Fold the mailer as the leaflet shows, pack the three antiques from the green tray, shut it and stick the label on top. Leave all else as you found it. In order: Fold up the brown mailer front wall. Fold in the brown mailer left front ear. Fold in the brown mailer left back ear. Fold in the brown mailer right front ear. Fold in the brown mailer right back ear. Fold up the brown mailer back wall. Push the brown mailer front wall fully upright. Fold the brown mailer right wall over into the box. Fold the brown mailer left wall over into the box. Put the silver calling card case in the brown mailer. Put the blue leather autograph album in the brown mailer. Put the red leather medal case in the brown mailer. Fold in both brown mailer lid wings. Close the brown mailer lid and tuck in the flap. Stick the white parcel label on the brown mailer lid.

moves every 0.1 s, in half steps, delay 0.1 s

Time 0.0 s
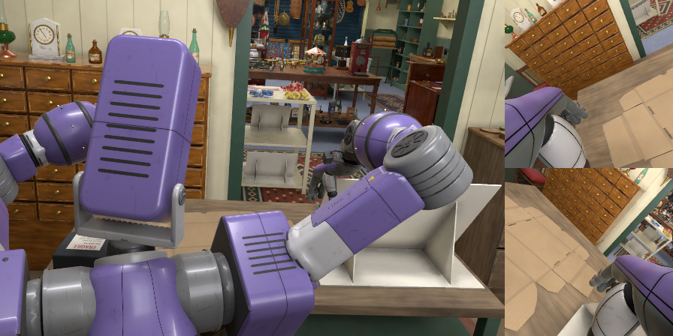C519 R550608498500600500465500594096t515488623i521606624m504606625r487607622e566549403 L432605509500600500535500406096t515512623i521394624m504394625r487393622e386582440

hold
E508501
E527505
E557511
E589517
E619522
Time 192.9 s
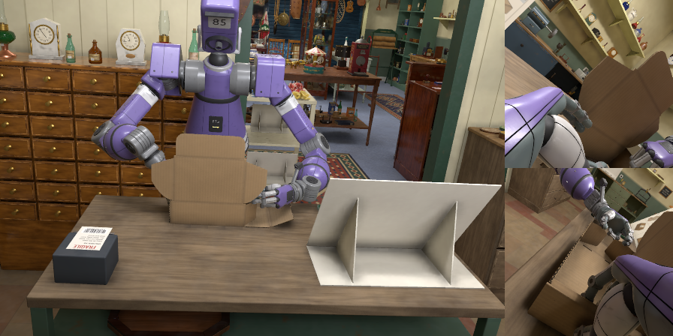C519 R452646577506600500600494500009t515523625i524546618m504548617r490541559e384616632 L510638579400508498499513599053t518481624i521413626m506412626r490459564e571625675

Rt500497500i501503500m499504501
R496498498t500499500i503514504m499514505r500500502
Rt500501499i500521506m500519507r500499503
R496500500t500502500i499522507m502518507r500499506
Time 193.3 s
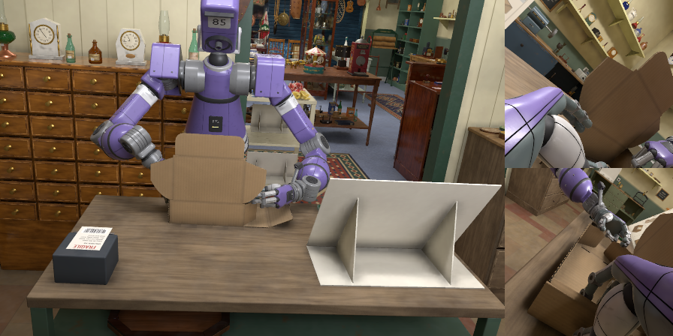C519 R451645577507600500600493500024t515522625i527560622m503561621r490541560e384616632 L510638579400508498499512599053t518481624i521413626m506412626r490459564e571625675

R498500500t500502500i494518504m503509504r500499505
Ri497505502m503504502r500500502
Rt500501500i499497500m502502501r500500503
Rm502501501r500500503
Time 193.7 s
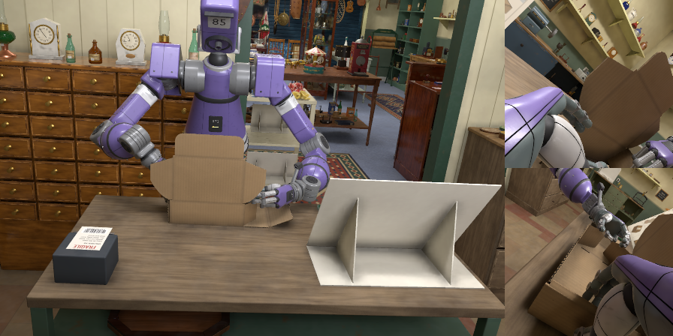C519 R451645577507600500600493500034t515523625i523573626m506571626r490540564e384616632 L510638579400508498499512599053t518481624i521413626m506412626r490459564e571625675

Rm501500500r500500504
Ri500498500
Rm499498499
R500504500502500498500t500503500i500496500m499495500
R496504500501500486500t500506500i500498500m499494500r500500501
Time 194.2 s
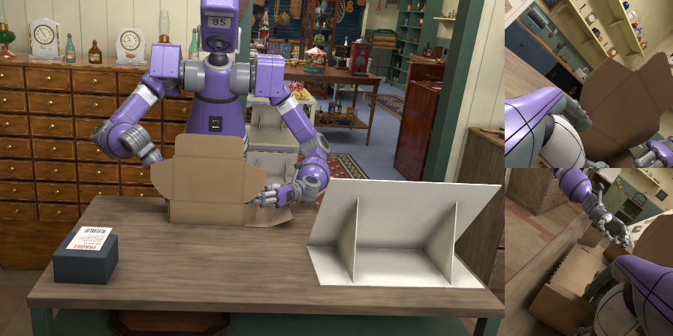C519 R451644577508600500600492500032t515524625i524570626m507571626r490540566e384616632 L510638579400508498499512599053t518481624i521413626m506412626r490459564e571625675

R490504499501500476500m500499500
R486504499502500470500t500505499i499496499m500496499
R486506499502502470500t501516495i499490497m499491496r500500498
R490506501501502480500t503525490i498483495m499484493r500500497
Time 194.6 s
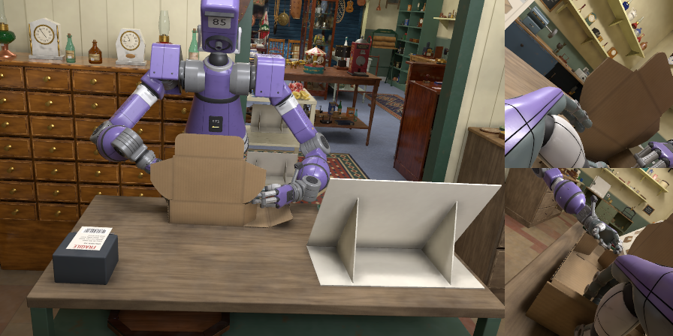C519 R450644577525597500597475500025t515528625i524568626m507569626r490540566e382618638 L510638579400508498499512599053t518481624i521413626m506412626r490459564e571625675

R494508500t503527489i498484495m499484493
R498506500502500496500i498488496r500500497
R498504500t502521492m500493498r500500497
R498504500502500498500i499492498m500493498r500500497
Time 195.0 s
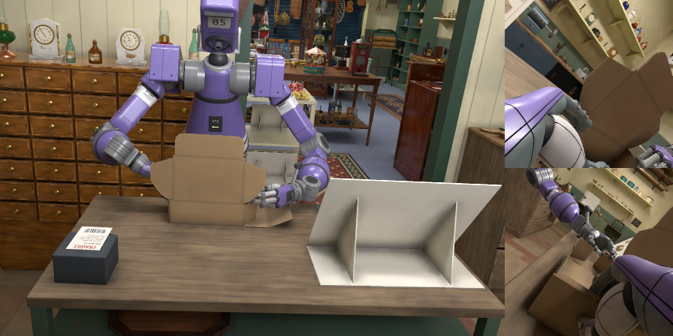C519 R449645577531595500595469500005t515537622i522557623m506558622r490541563e381619639 L510638579400508498499512599053t518481624i521413626m506412626r490459564e571625675

Rt503521491i499491497m500491497r500500497
Rt503521491i499488496m499489496
Rt503522491i499487496m499488496r500501497
hold
